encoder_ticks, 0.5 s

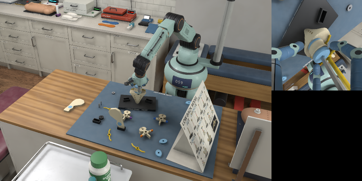R joints 16 45 71 -15 80 147, 497 -215 160, -39 -18 -90, -83 -34 43, 63, tips 0 -39 146, 34 20 146, -35 20 146. Torso joints 321. Base. Camera 1759 187 1054, -78 -26 -57, -33 94 3
2230,2560,2858,1874,2962,3716,63,0,-39,146,34,20,146,-35,20,146,321,0,0,2048

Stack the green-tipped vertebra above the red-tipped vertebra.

2203,2534,2776,1881,3060,3654,80,0,-52,146,45,26,146,-45,26,146,321,0,0,2048
